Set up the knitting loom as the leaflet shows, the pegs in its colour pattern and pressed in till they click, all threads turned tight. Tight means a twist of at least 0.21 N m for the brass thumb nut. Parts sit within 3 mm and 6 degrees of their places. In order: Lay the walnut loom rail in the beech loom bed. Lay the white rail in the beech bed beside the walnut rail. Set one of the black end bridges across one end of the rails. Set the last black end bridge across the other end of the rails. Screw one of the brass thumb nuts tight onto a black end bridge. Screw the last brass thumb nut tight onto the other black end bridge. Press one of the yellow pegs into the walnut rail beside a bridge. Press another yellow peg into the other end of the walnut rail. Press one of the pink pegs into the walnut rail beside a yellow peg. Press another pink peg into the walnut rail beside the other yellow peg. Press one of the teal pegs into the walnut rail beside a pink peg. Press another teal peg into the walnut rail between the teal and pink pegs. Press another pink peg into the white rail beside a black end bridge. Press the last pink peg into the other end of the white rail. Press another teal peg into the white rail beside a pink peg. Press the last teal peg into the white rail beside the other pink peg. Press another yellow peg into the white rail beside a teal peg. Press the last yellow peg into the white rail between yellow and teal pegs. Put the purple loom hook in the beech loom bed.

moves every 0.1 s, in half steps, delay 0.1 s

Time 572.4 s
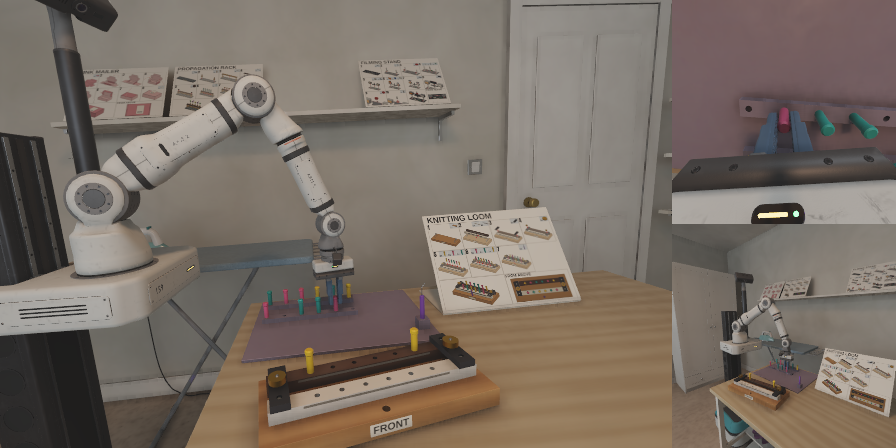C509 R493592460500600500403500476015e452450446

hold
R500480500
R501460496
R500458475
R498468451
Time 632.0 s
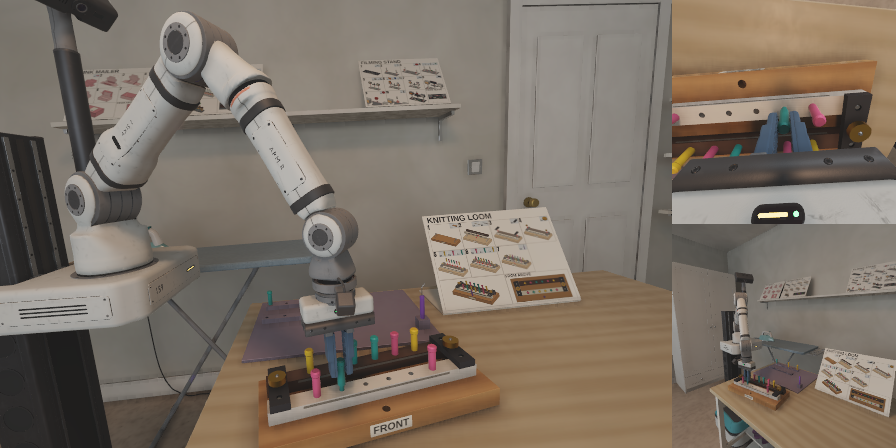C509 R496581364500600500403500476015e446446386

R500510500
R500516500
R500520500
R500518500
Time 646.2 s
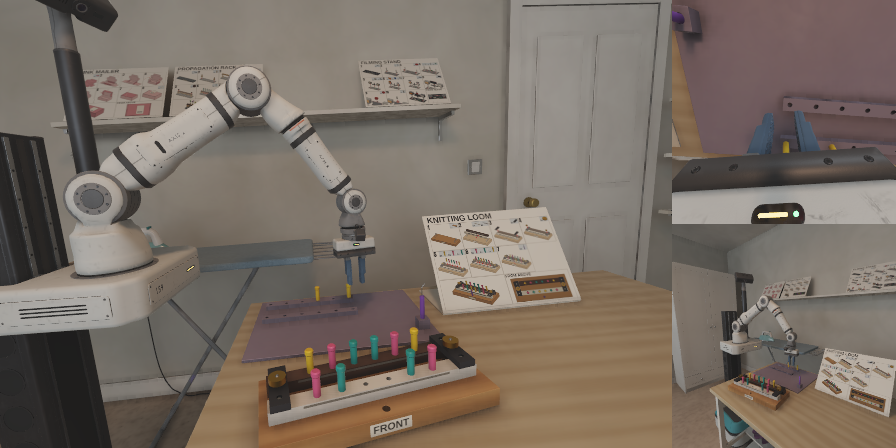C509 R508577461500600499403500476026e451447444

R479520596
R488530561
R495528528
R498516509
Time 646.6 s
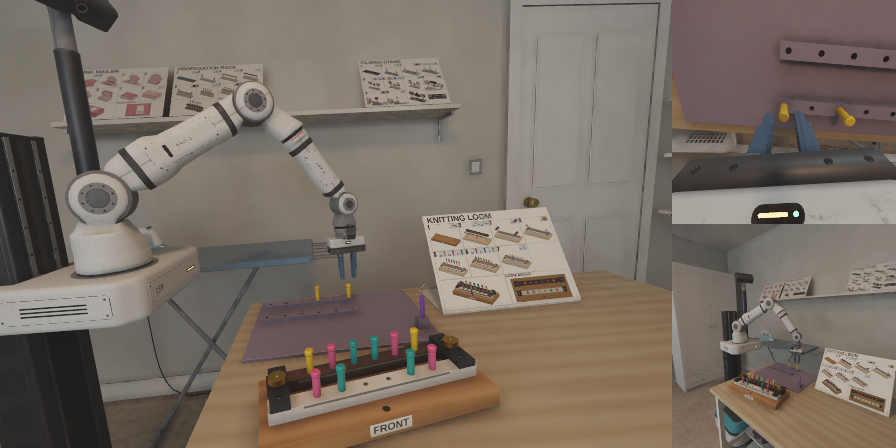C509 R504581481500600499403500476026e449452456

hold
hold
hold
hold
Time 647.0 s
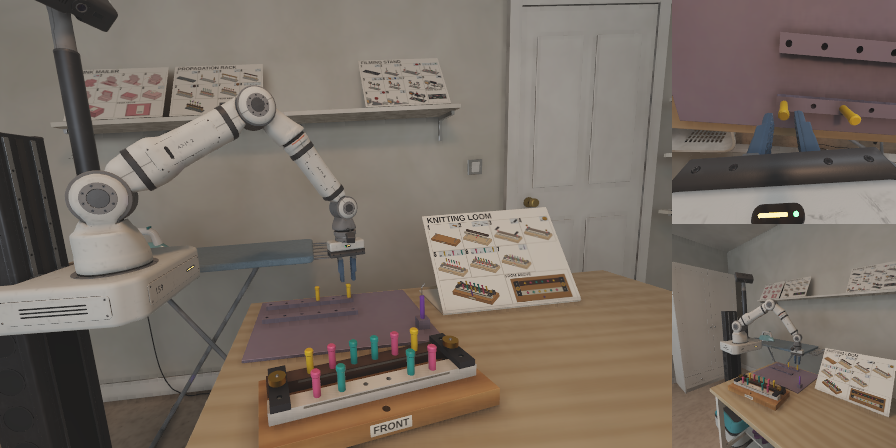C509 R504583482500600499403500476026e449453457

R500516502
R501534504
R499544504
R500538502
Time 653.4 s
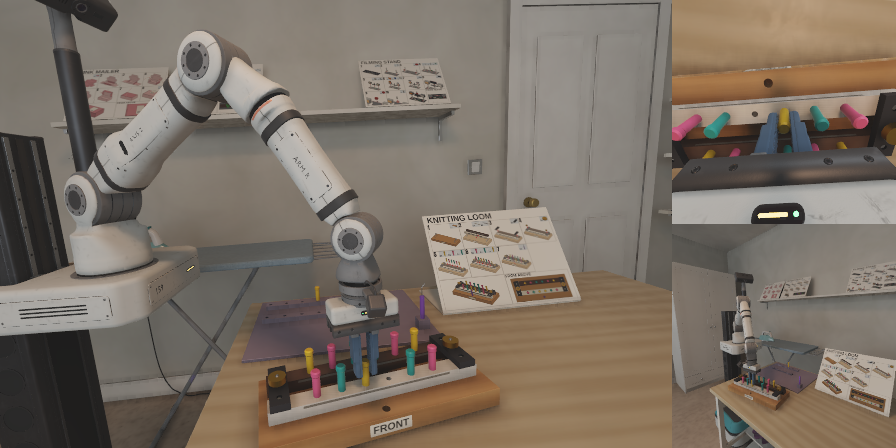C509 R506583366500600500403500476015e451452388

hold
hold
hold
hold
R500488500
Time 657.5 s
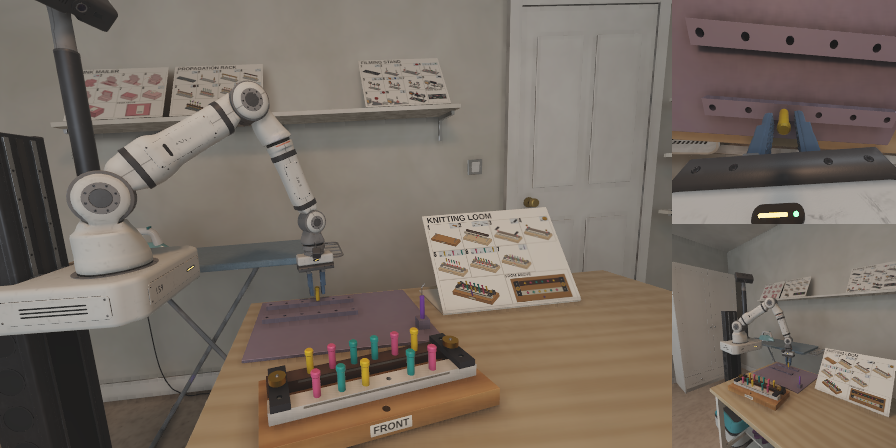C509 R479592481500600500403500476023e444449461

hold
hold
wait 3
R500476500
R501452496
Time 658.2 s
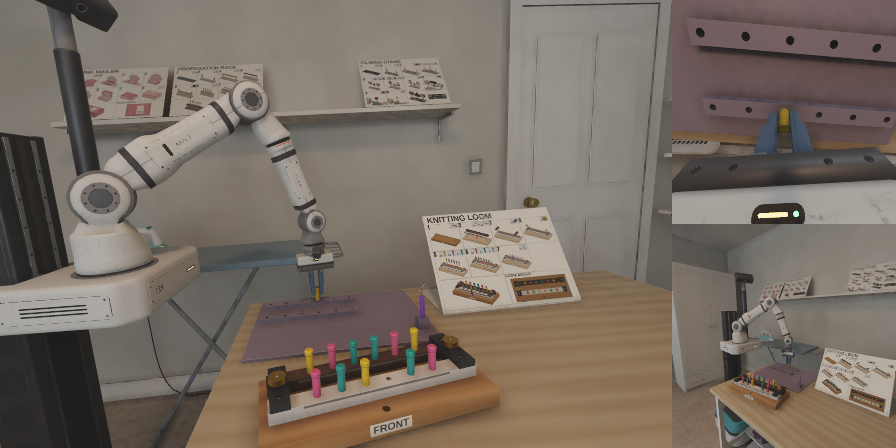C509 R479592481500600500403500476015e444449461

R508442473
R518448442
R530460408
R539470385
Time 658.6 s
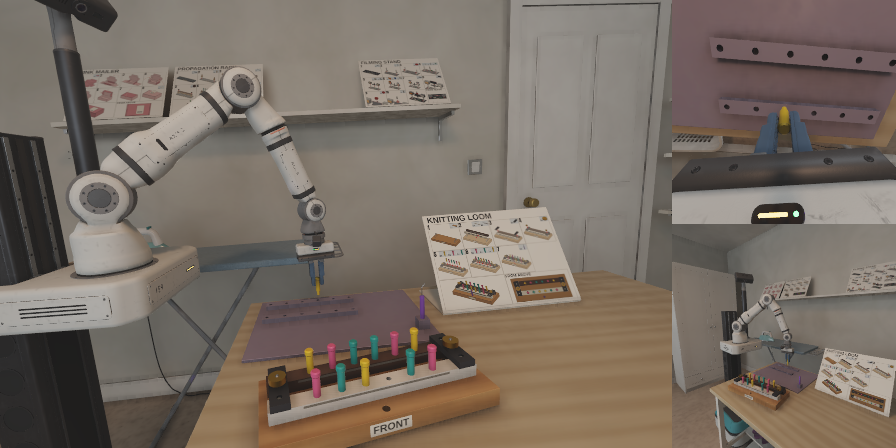C509 R481581475500600500403500476015e441441455

R541476374
R542478372
R544476371
R544476371
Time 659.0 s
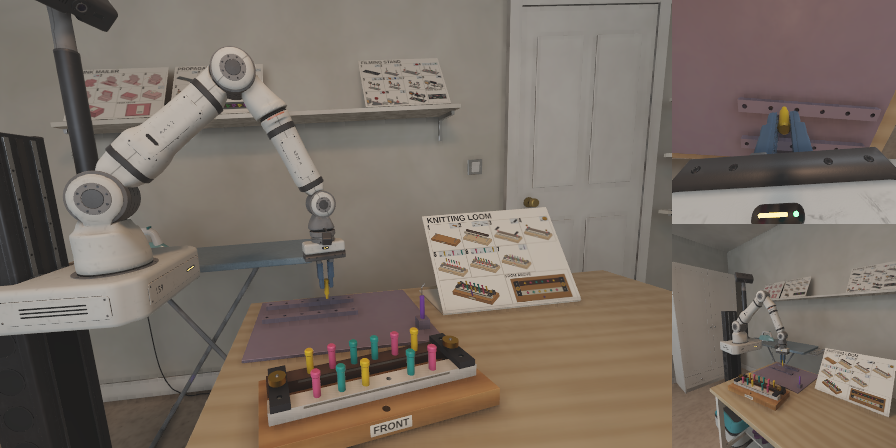C509 R489576450500600501403500476015e444436438

R542476372
R542478372
R542476372
R542476372
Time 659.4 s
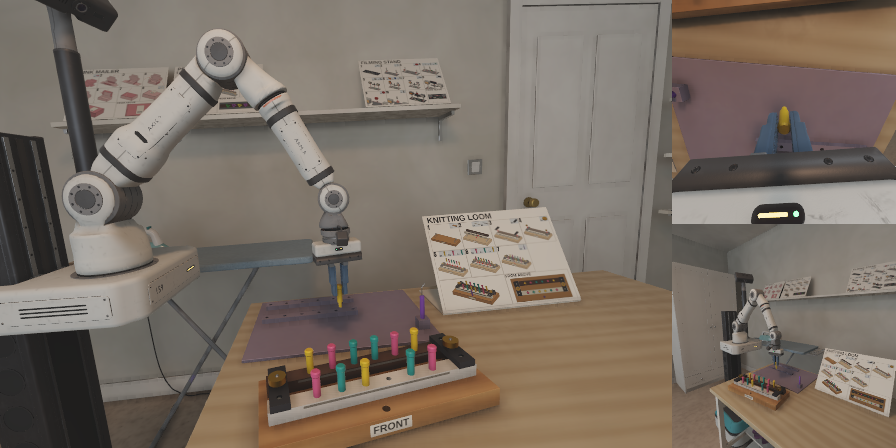C509 R498571423500600501403500476015e445435422

R542476374
R542478374
R544482371
R542490372
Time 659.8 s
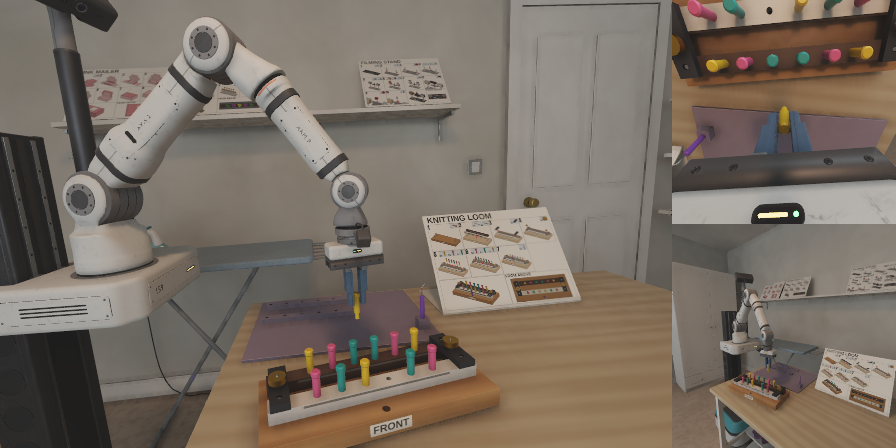C509 R507566397500600501403500476015e446437407

R537512385
R531534403
R522548439
R511548470
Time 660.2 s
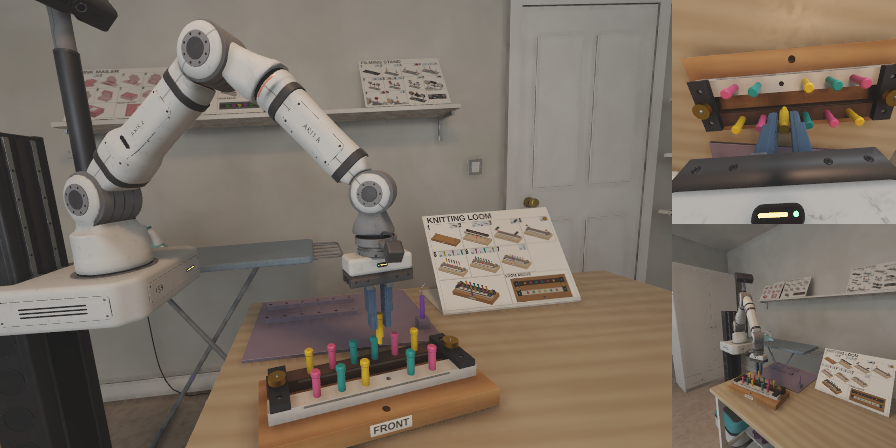C509 R515568373500600501403500476015e450446394

R502530493
hold
hold
hold
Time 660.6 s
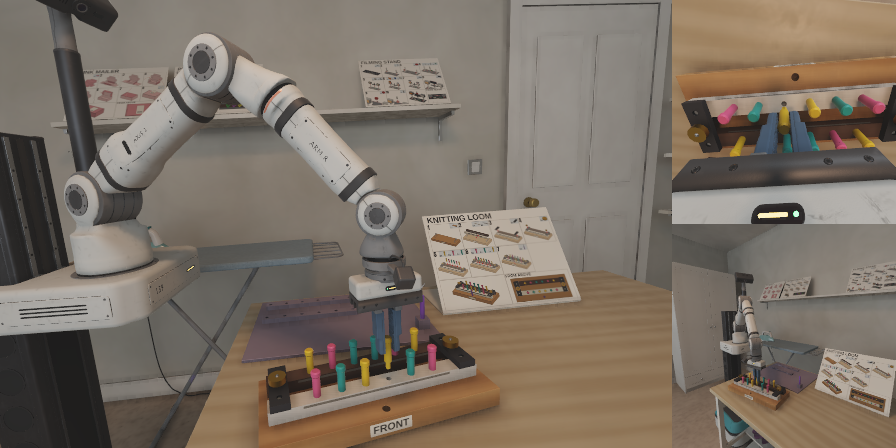C509 R516575369500600500403500476015e452451391

R500500500
hold
R500504500
R500510500
R500516500
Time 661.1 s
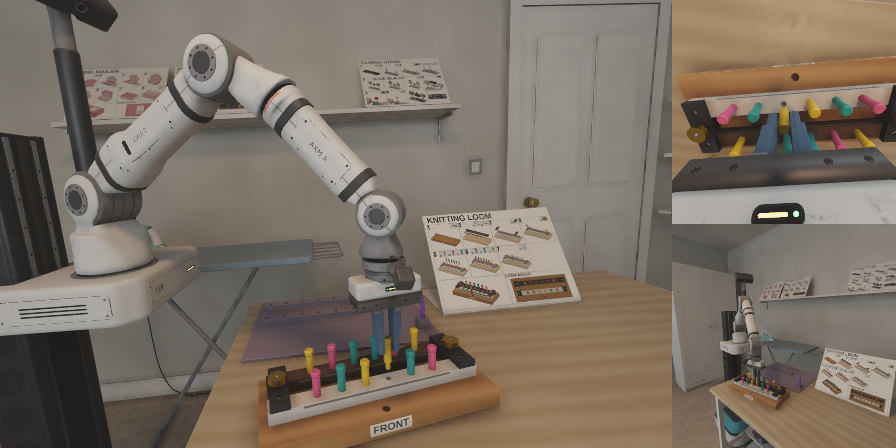C509 R516575369500600500403500476015e453452391

R500520500
R500522500
R500520500
R500512500
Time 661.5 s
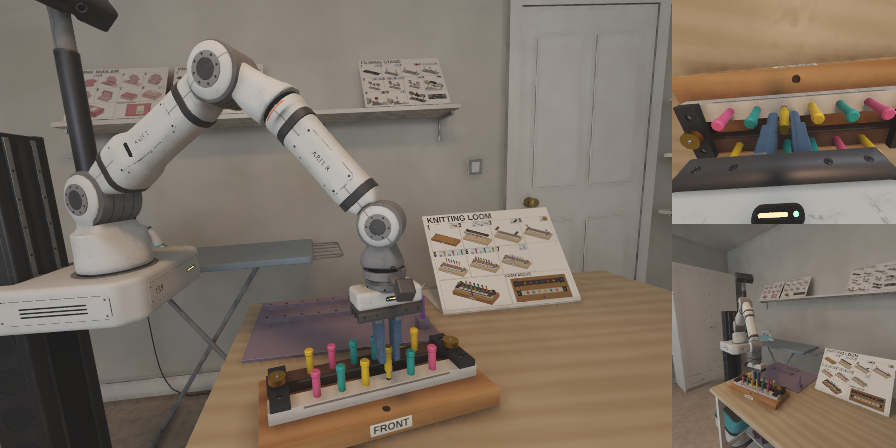C509 R516580369500600500403500476015e454454391

hold
hold
R500508502
R500516500
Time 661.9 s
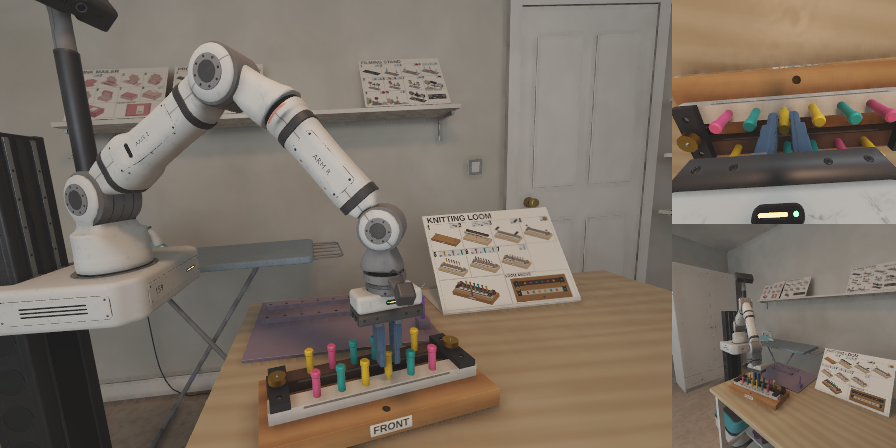C509 R516581369500600500403500476015e454455390

R500520500
R500520500500500500500
R500520500
R500520500
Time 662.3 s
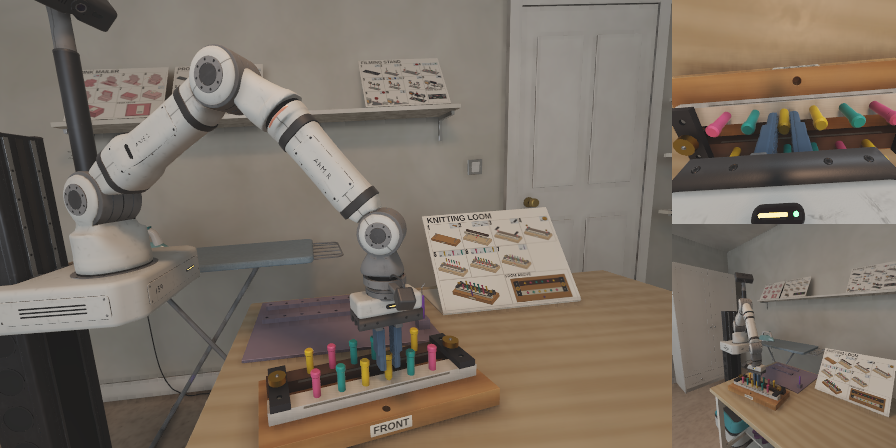C509 R516583369500600500403500476015e455457390

R500516500
R500512500
R500508500
R500502500
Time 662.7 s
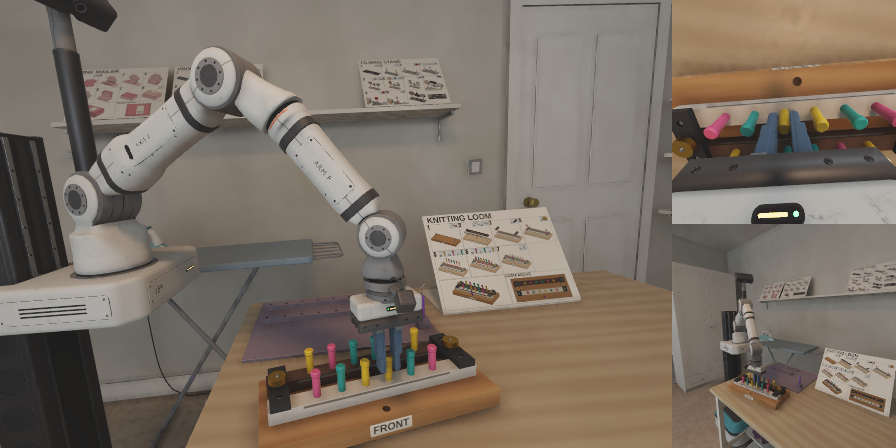C509 R516583369500600500403500476015e456457390

R500500500
hold
hold
R500500500500500500511
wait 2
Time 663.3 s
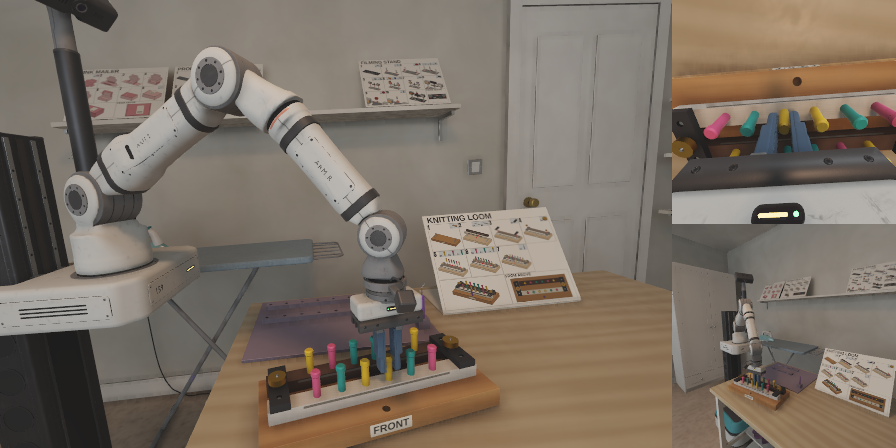C509 R516583369500600500403500476015e455457390

hold
hold
hold
R500488500
R498464500
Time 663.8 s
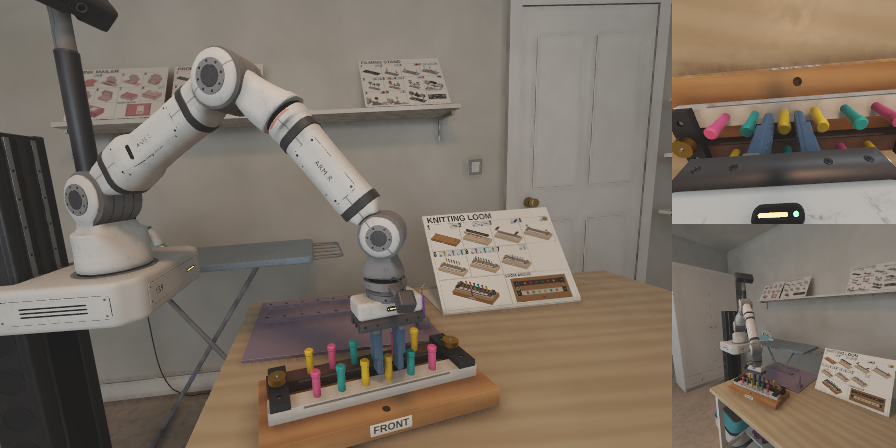C509 R516583369500600500403500476026e455457390

R502446510500496500500
R513440528500490500500
R528452555500480500500
R544466584500468500500
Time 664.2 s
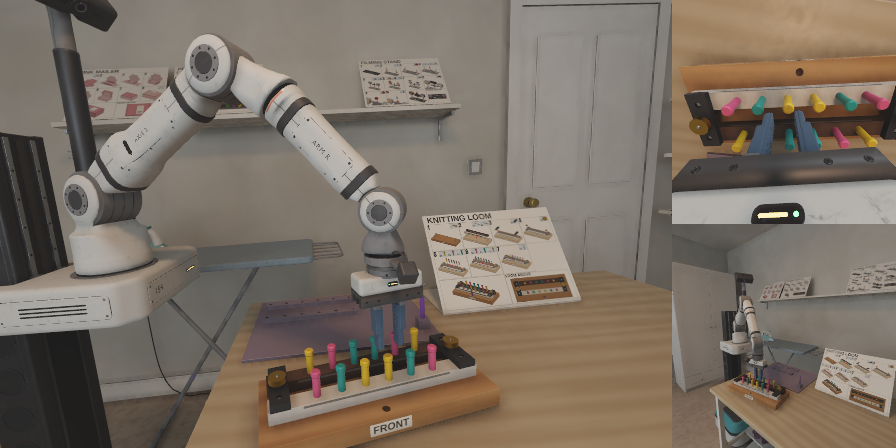C509 R518573372500600500404500471026e453451393

R551480605500458500500
R557484613500454500500
R558486615500454500500
R558486615500456500500
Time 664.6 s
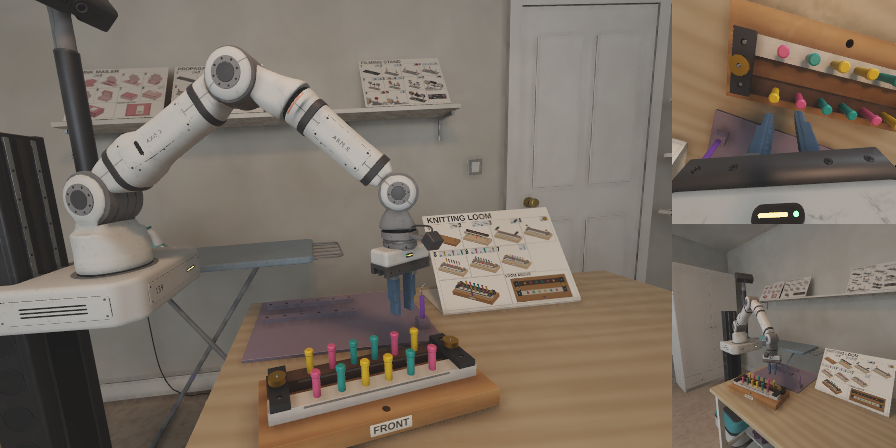C509 R529568394500600500417500444026e456451404

R558484615500456500500
R556484616500456500500
R554488610500456500500
R551494603500460500500
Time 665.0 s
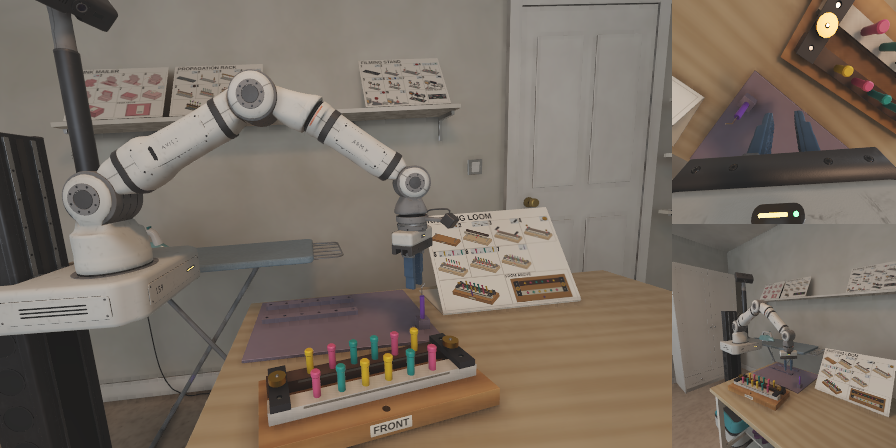C509 R541565418500600499439499421026e460457418

R541504582502468500500
R526520553502480500500
R512524524502490500500
R504514507
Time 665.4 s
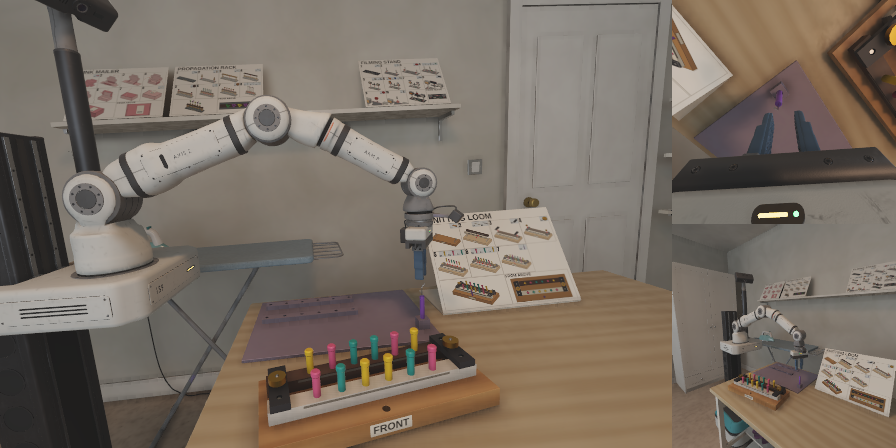C509 R549567433500600500456500410026e465467427

hold
hold
hold
R503520503
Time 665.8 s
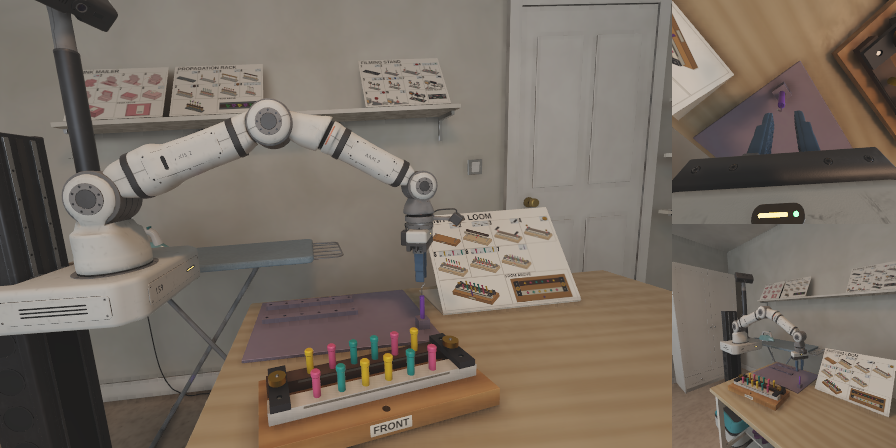C509 R549568434500600500457500410026e465469427

R503542505
R503560505
R502562501
R498558500
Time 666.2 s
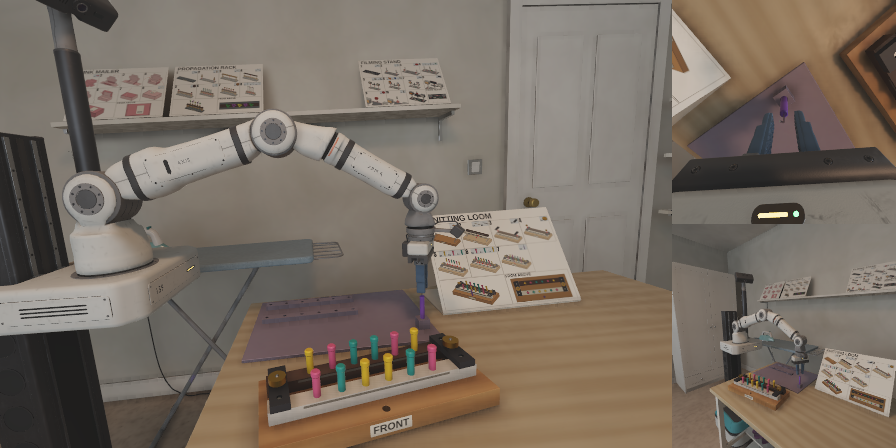C509 R550577434500600500457500410026e467474428

R498548500
R500528500
R500510500
hold
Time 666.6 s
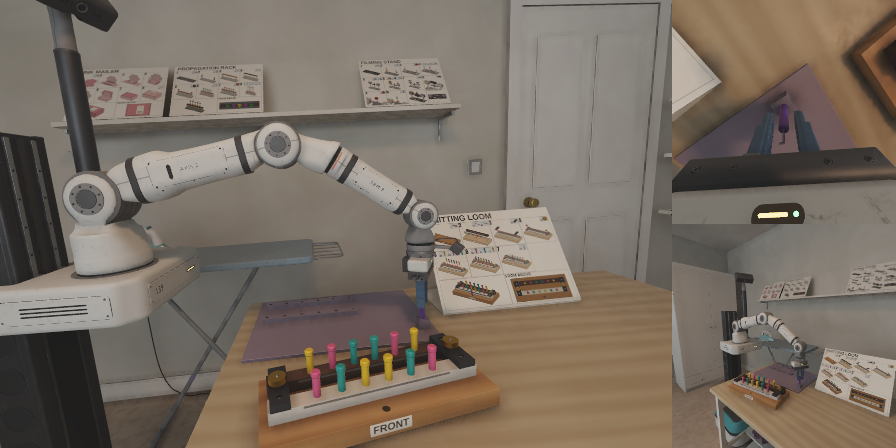C509 R550586434500600500457500410026e469481428

R500498500500500500475
hold
hold
hold
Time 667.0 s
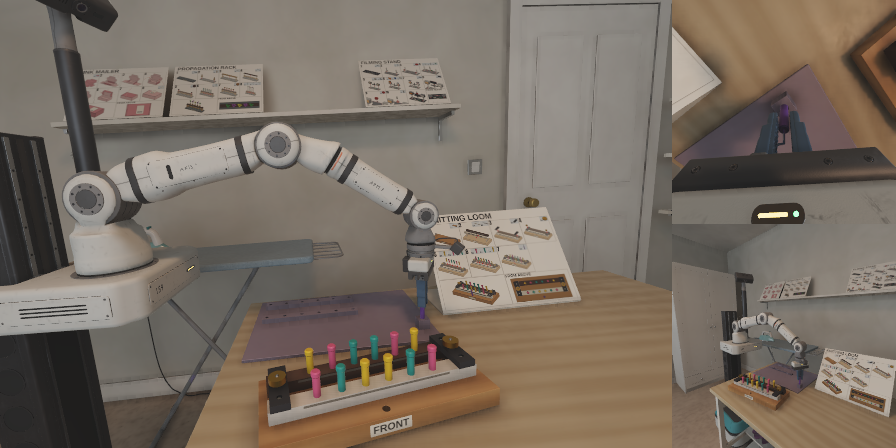C509 R550586434500600500457500410012e469481428

hold
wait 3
R500488500
R500472500
R498454500
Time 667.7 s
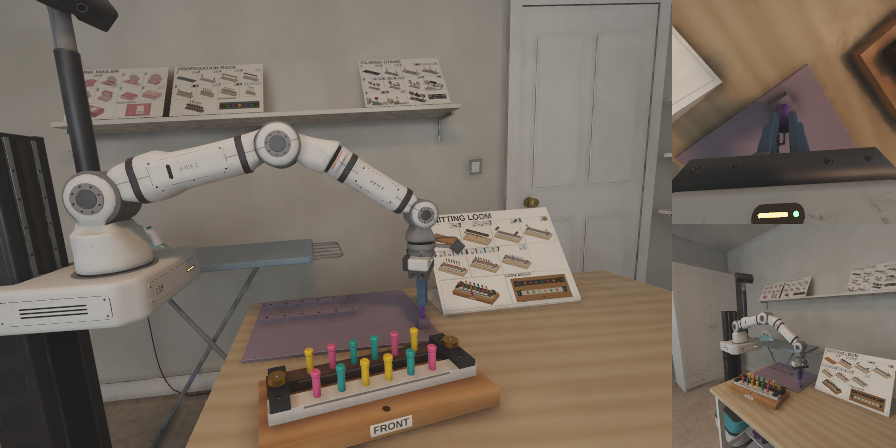C509 R550584434500600500457500410011e469481428

R495442495
R486426470500498500500
R473418443500496500500
R457428412500494500500
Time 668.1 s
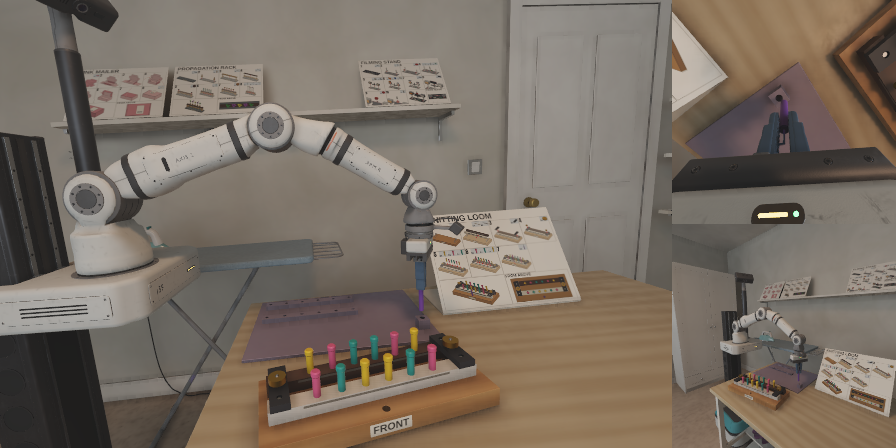C509 R548571431500600500458500409011e466471426

R448446393498494500500
R444462382499492502500
R443468380500492502500
R443470380500494500500
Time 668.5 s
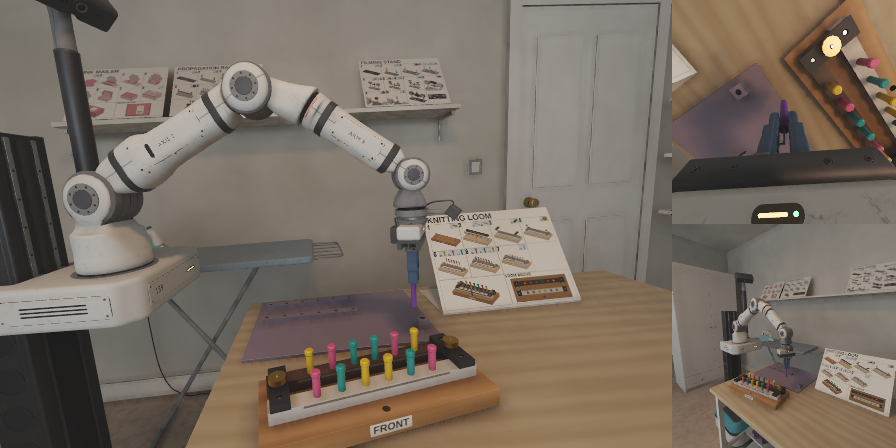C509 R537560408500600500463500407011e459454416

R443472380498494500500
R443478380498492500500
R443488378498492500500
R443508378500494502500
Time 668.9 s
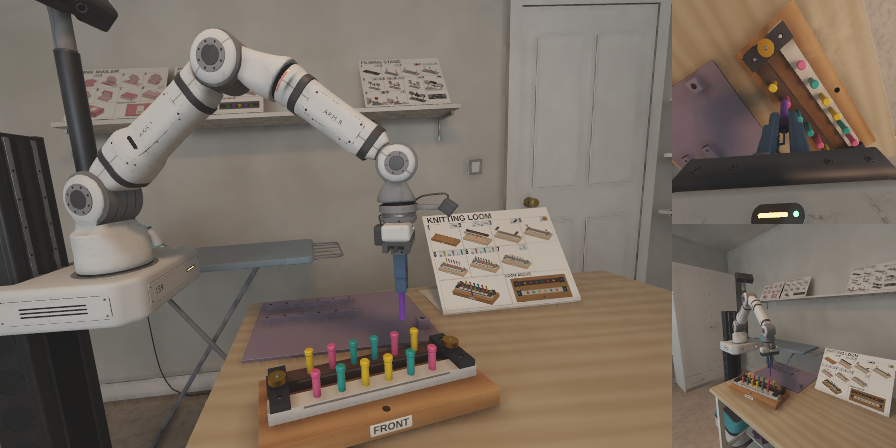C509 R525555383501600500467500405011e451444403

R445528386500494502500
R456558408498494500500
R469578434498496500500
R482576463
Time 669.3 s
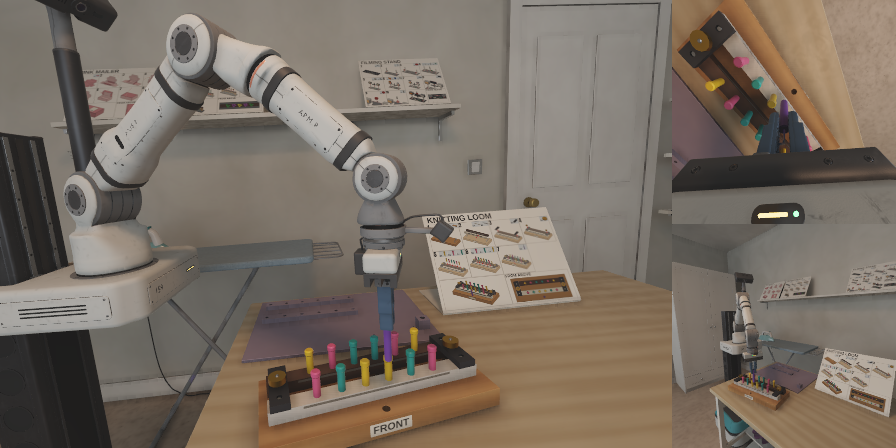C509 R515563362500600500472500404011e447445390

R492560484
R497530497
R498510500
hold
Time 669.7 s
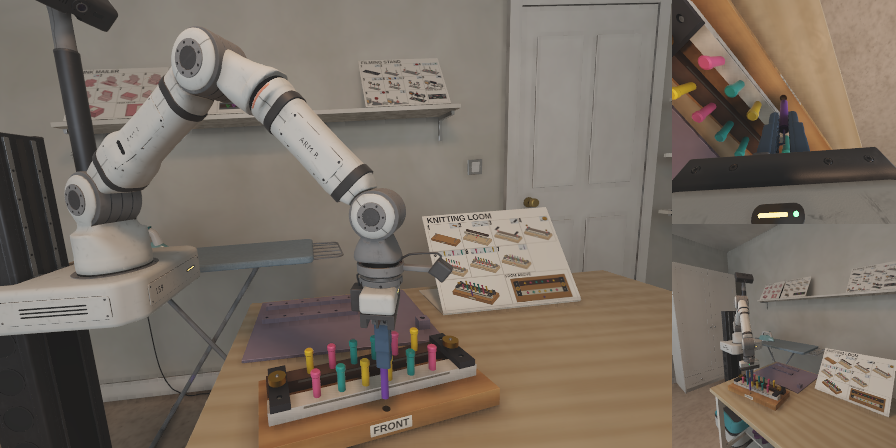C509 R513574358500600500472500404011e450451386

hold
R502506500
R502514501
R502522501
R500524500
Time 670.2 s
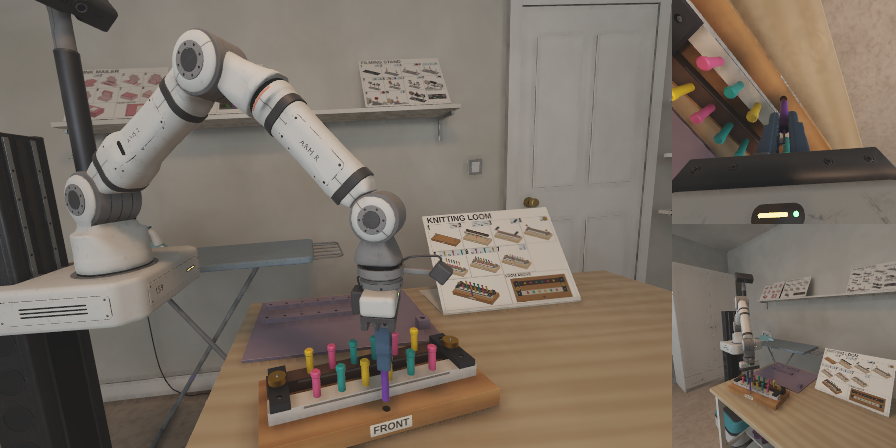C509 R513575358500600500472500404011e451453385

R500522500
R500516500
hold
hold
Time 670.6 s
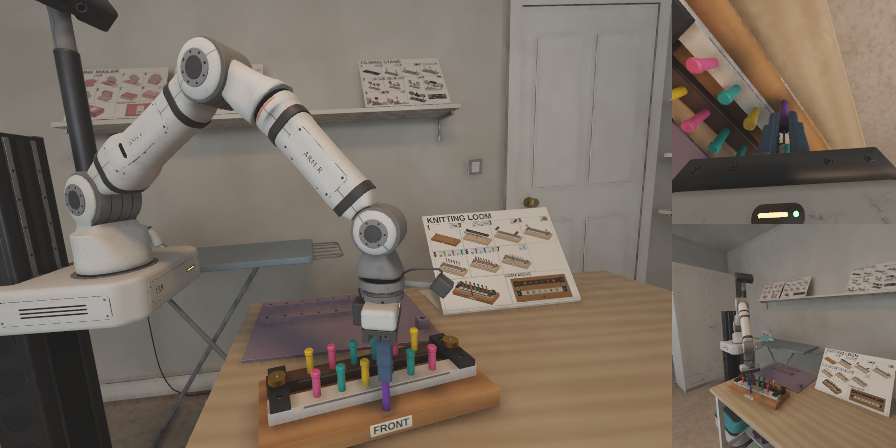C509 R513580359500600500472500404011e453455385

hold
hold
R500508500
R500518500
R500522500
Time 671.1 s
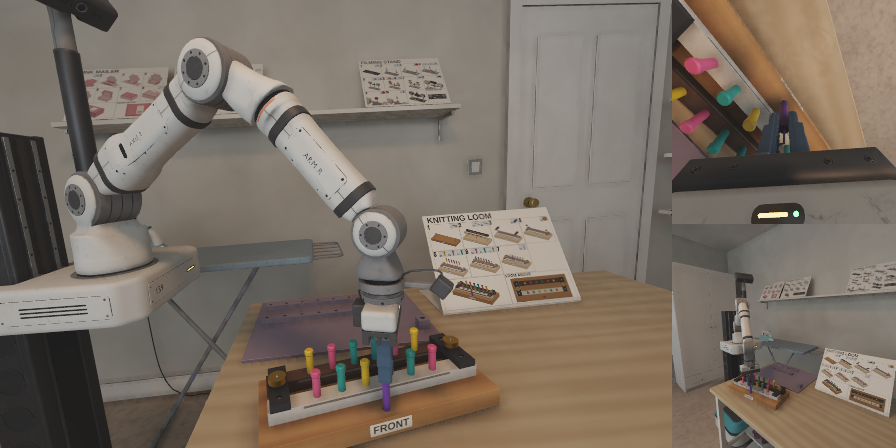C509 R513581359500600500472500404011e453456385

R500518500
R500512500
R500510500
hold
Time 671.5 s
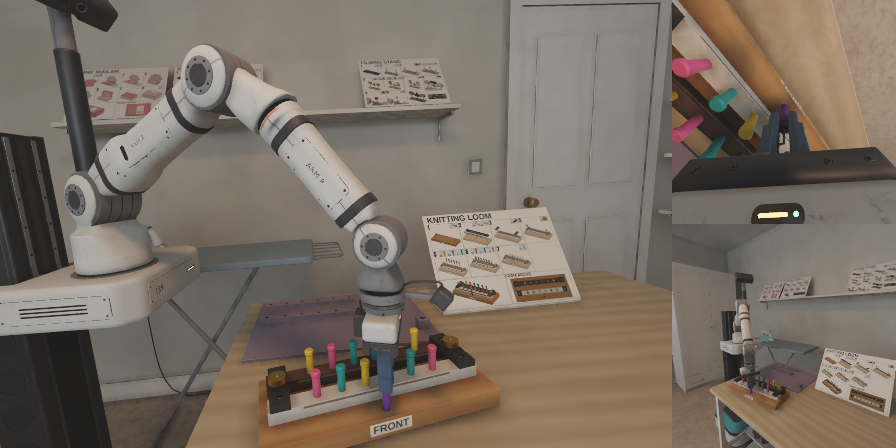C509 R513584359500600500472500404011e454459384

hold
R500502500500498498512
hold
R500502500500500500500
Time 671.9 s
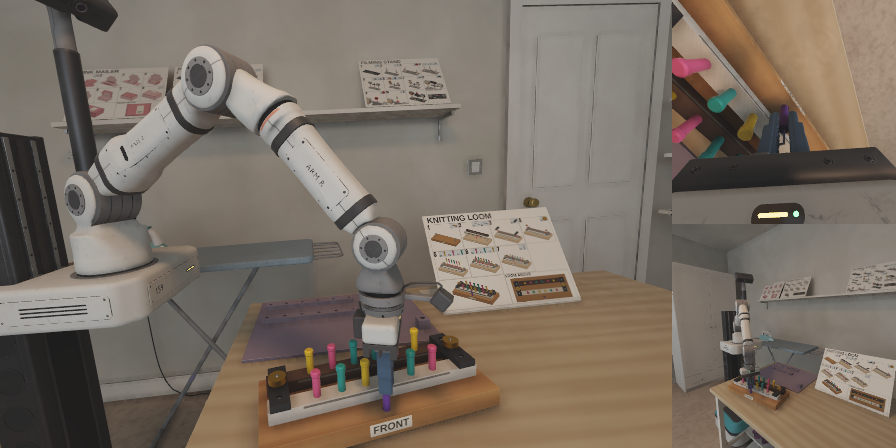C509 R513585359500600500472500404013e454459384

hold
R498496500
R498476500
R500450500
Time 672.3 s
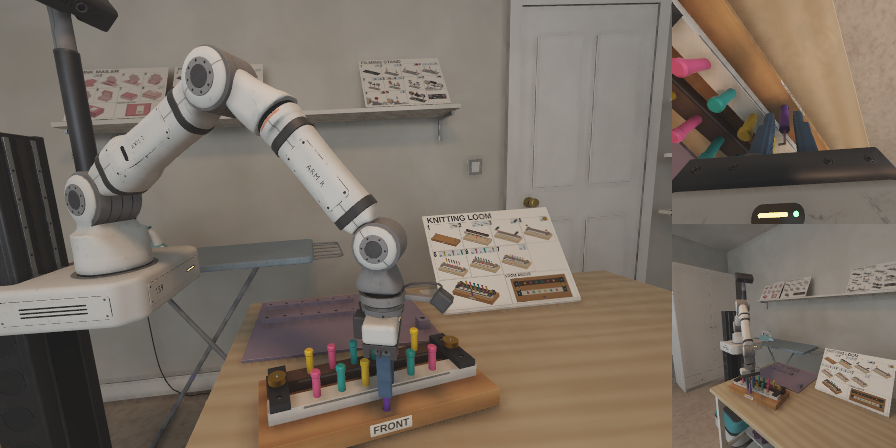C509 R513585359500600500472500404023e454459384

R500420500
R494404501500500500510
R481398507
R463402516500500500529
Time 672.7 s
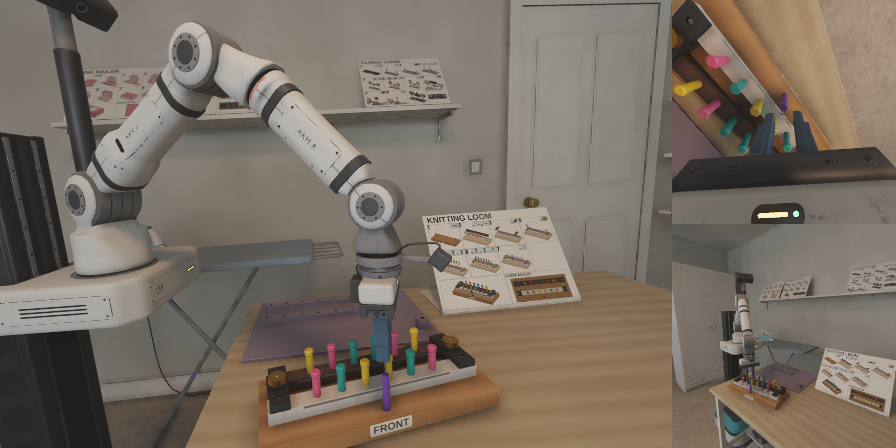C509 R513568359500600500472500404024e449449386

R446414524
R435430527500500500522
R442450523
R457466517
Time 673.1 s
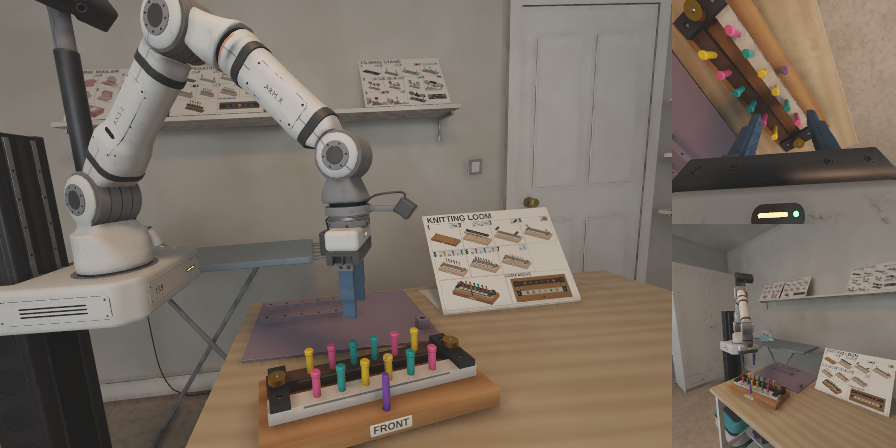C509 R501551364501600499472500404060e437433391

R478484510
R493494504
hold
hold
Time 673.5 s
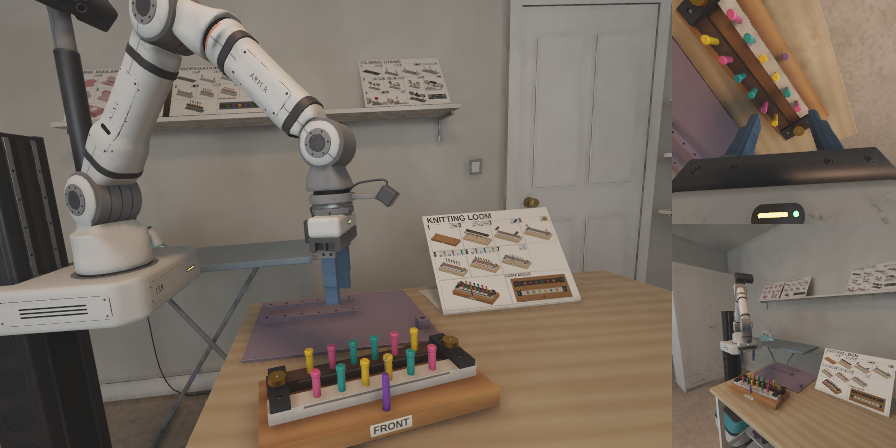C509 R497548365501600500472500404060e432428394

hold
hold
hold
hold
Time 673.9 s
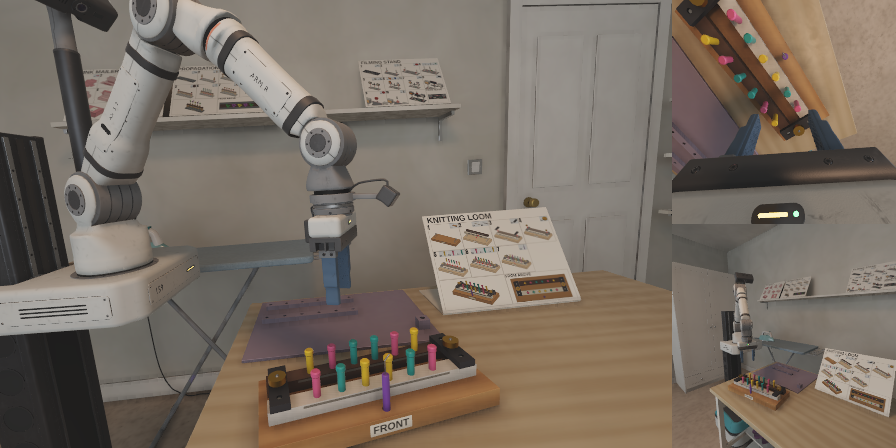C509 R497548365500600500472500404060e432428393

hold
hold
hold
hold
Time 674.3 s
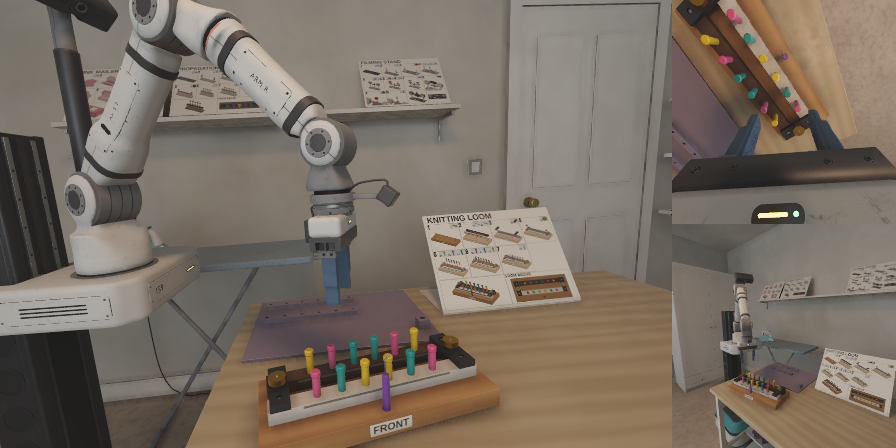C509 R497548365500600500472500404060e432428393

done
